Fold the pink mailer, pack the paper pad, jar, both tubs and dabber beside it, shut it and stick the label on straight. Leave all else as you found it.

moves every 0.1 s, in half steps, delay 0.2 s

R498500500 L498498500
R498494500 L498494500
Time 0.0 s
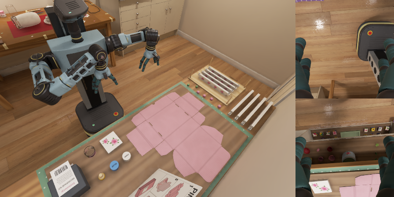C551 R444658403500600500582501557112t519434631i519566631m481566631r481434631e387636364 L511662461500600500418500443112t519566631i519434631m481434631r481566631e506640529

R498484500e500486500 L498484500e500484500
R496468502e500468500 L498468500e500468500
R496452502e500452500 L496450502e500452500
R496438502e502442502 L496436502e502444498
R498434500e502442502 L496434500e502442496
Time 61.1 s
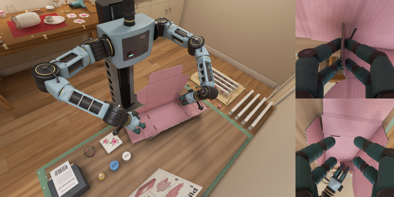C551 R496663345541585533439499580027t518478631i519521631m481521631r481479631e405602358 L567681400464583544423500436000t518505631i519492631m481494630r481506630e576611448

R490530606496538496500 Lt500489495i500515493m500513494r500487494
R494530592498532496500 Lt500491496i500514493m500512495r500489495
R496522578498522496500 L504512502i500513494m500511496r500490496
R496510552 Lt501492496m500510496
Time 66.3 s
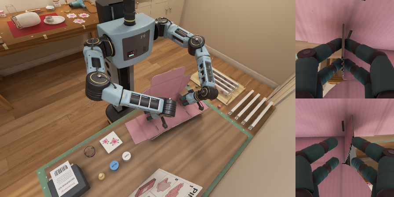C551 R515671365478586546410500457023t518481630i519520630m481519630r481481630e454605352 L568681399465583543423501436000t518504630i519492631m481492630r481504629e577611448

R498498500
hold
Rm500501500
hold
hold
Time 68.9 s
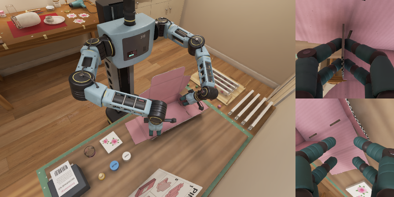C551 R517666339506597521506521402025t518479631i519521631m481520631r481479631e441604350 L568681399465583543423501436000t518504630i519492631m481492630r481504629e576611448

R506510464490442466500
R506516474492452472500
R506516486494464478500
R504514494494474484500
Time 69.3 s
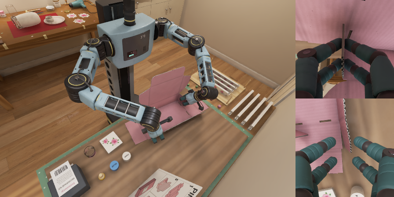C551 R518667332520596521544510411025t518479631i519521631m481520631r481479631e437607350 L568681399465583543423501436000t518504630i519492631m481492630r481504629e576611448

hold
hold
hold
hold
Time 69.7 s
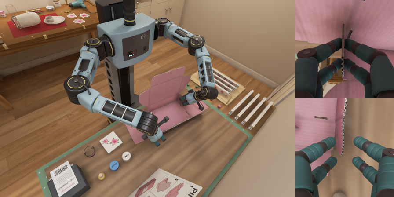C551 R519669330526594522560502420026t518479631i519521631m481520631r481479631e436610350 L568681399465583543423501436000t518504630i519492631m481492630r481504629e576611448

R508524508500502500500
R514548516500504500500t500505500i500496500m500496500r500505500
R514558522
R508548524500508500500t500505500i500496500m500496500r500505500
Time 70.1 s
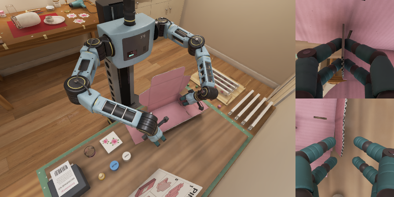C551 R520671330526594522560501420025t518479631i519521631m481520631r481479631e436610350 L568681399465584543423501436000t518504630i519492631m481492630r481504629e576611448

R496524530500532500500t500505500i500496500m500496500r500505500
R486504536500562502500t500504500i500496500m500496500r500505500e452486502
R482492546498584504500i500496500m500496500e448472502
R484490552498594506500t501500500i500498500m500499500r500501500e458470504
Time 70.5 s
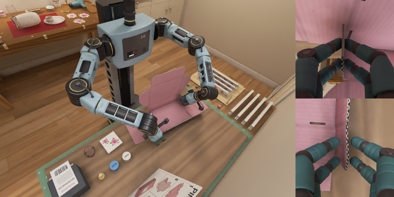C551 R521679334528594519551502414014t518486631i519516631m481516631r481485631e436613350 L568681399465583543423501436000t518504630i519492631m481492630r481504629e576611448

R488492556498596508500t500505498i500493497m500493497r500507497e478478502
R494496558500598512500t500510496i500486494m500485494r500515493
R502498554502598514500t500513494i500481491m500479490r500520490
R508500550504598516500t500507497i500489495m500487494r500511495
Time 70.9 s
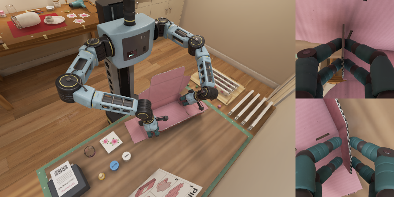C551 R518678342530595501500501400005t519490630i519511630m481512630r481490630e428608350 L568681399465583543423501436000t518504630i519492631m481492630r481504629e576611448

R516500542508596518500t500504498i500492496m500490495r500508496
R522500538510596520500t500503499i500493497m500492496r500507497
R528500532514596520500t500502500i500494498m500493497r500507497
R532500528518598518500t500501500e586494506
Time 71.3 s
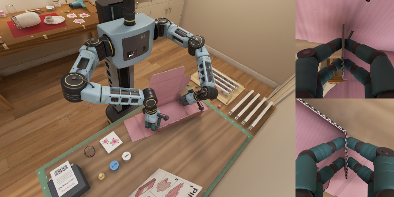C551 R519677349518598490446501416000t518494628i519509628m481509629r481494629e433607350 L568681399465583543423501437000t518504630i519492631m481492630r481504629e576611448

R536500524520598516500e576502508
R538500520522596512500t500499500i500494498m500495498r500505497e568506510
R540500514522596508500t500497501i500496499m500498499r500503498e556512510
R538500510522596506500i500497499r500501499e548514510
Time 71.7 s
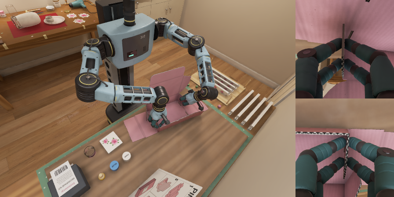C551 R523677353503600493409500459000t518495628i519511629m481509629r481493629e446606350 L568681399465583543423501437000t518504630i519492631m481492630r481504629e576611448

R538500504522596502500i500496499r500502499e536514508 Lt500473481m500538472
R534500498520592500500t500501499i500494498m500495498r500505498
R524502496512566498500t500503499m500493497r500506497
R512502498506530498500t500503499i500497499m500495498r500504498
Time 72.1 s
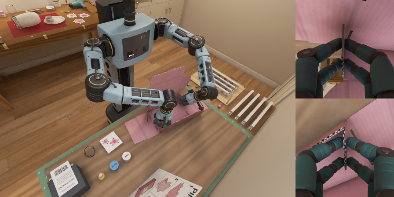C551 R530678354500600505401499514001t518492629i519509629m481509629r481493629e454608352 L568681400465583543423501436000t518504630i519492631m481492630r481504629e576611448

R492502504496478500500t500502499i500501500m500498499r500501499
R478500510490436502500t500500499i500503500m500501500r500498500
R466496508484408502500t500497500i500505501m500503500r500496501
R462488504480398498500t500499500i500502500m500501500r500499500
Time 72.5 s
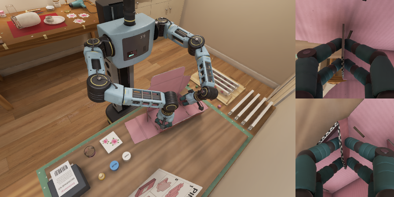C551 R531678354501600507403499525000t518491629i519508628m481510629r481493629e455609352 L568681400465583543423501436000t518504630i519492631m481492630r481504629e576611448

R462474500480402496500t500498500i500503500m500503500r500497500
R464460498480412494500t500490501i500510501m500510501r500489501
R470446498484430494500t500489501i500510502m500511501r500488502
R476438500490448494500t500490501i500509502m500509501r500489502
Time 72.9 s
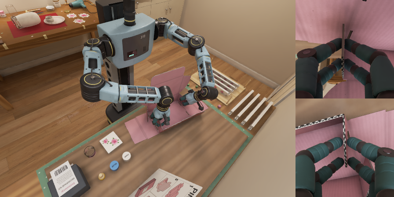C551 R525675354502600496405500469006t518489629i519512629m481513629r481490629e450607351 L568681400465583543423501436000t518504630i519492631m481492630r481504629e576611448

R486452502494470498500t500495501
Ri500503501
R498492502r500498500
hold
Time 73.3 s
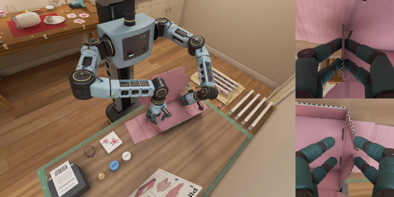C551 R521666354507599491418500443027t518478631i519521631m481523631r481479631e442603350 L568681400465583543423501436000t518504630i519492631m481492630r481504629e576611448

Ri500501500r500499500
hold
Rt500497501i500503501m500502501r500497501
Rt500487503i500513503m500513503r500487503
Rt500472503i500528503m500528503r500472503
Rt500467500i500537500m500537500r500463500 Li500540467m500537473r500465469
Rt500470497i500532497m500532498r500468498
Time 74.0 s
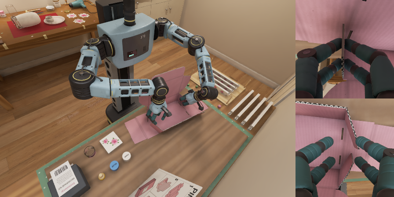C551 R521666354506599491418500442037t518473632i519526632m481526632r481474632e442602350 L568681400465583543423501436000t518504630i519492631m481492630r481504629e576611448

Rm500520497r500480497
hold
hold
Rr500498499 Lt500474481i500539467m500536473r500466469
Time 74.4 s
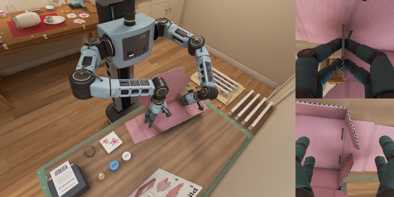C551 R521666354506599491418500442109t518437632i519562632m481562632r481438633e442602350 L568681400465583543423501436000t518504630i519492631m481492630r481504629e576611448

R490502500500486496500t500511500i500489500m500489500r500511500e486494500 Lm500537473r500465469
R474508498498460490500r500511500
R458512496498438486500t500511499i500489499m500489499r500510499
R450512496496428484500t500510499i500490499m500491499r500509499
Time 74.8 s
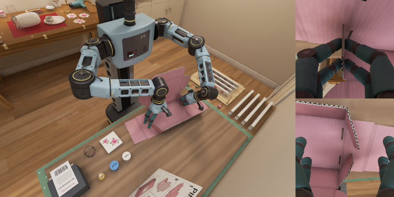C551 R521666354507599491419500441111t518437632i519563631m481564632r481436632e442602350 L568682400465583543423501436000t518504630i519492631m481492630r481504629e576611448

R448514496496424484500t500511498i500489499m500490499r500510499
R448514496496422482500t500505500i500495500m500490498r500510498
R448516496496422482500t500505499i500494499m500495500r500505500
R450518496496424482500t500503499i500497500
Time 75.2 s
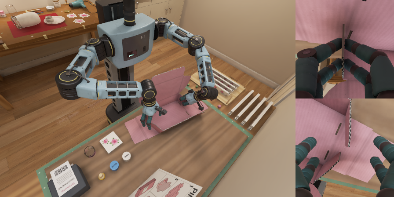C551 R515668353517598493443504418085t518450631i519551631m481551631r481448631e428604350 L568681400465583543423501436000t518504630i519492631m481492630r481504629e576611448

R456522498496424484500t500507499i500491501m500494501r500506501
R460530500496422484500t500500499i500498499m500498499r500502499
R472538504496422484500t500499500
R488544506496424482500
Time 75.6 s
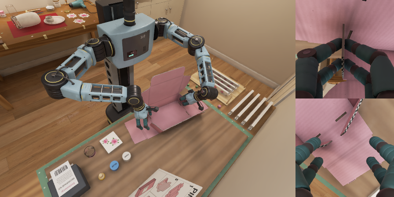C551 R506671352530595503491506401069t518458629i519543631m481544631r481456631e414607354 L568681400465583543423501436000t518504630i519492631m481492630r481504629e576611448

R500540508496434484500m500501499
R506530508496450488500e510508496
R506516506498468494500e512498494
Re508496496
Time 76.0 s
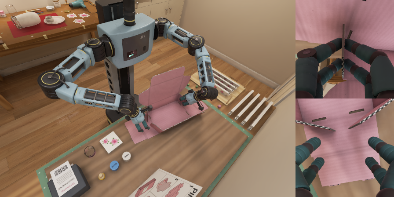C551 R503678353535592515535502406069t518457629i519542630m481543630r481457630e409611356 L568681400465583543423501436000t518504630i519492631m481492630r481504629e576611448

R502502502
hold
hold
hold
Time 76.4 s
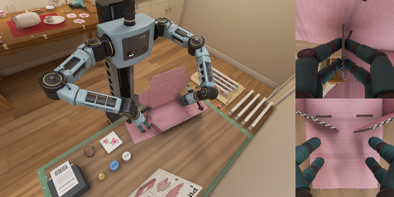C551 R503680354535591519547500412070t518457629i519543630m481543629r481457630e410611355 L568681400465583543423501436000t518504630i519492631m481492630r481504629e576611448

hold
hold
R502498502
hold
hold
Lt501473481i500540467m500537474
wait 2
R538502524t500499502i500501502m500501502r500499502
R574504544t500494502i500506502m500506502r500494502 L500510502
R594502554t500491501i500509501m500509501r500491501
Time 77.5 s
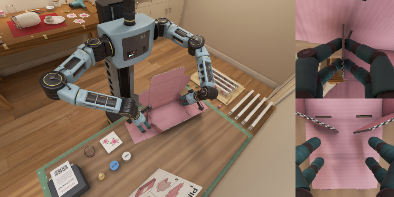C551 R504680354535592519547500412070t518457629i519543630m481543629r481457630e411611355 L568681400465583543423501436000t518504630i519492631m481492630r481504629e576611448

R588500550t500495500i500506500m500505500r500495500
R576500544500500498500t500485499i500516499m500514500r500487499
R564500538t500491500i500510500m500506500r500494500
R546500528t501485499i500516499m500510500r500490500
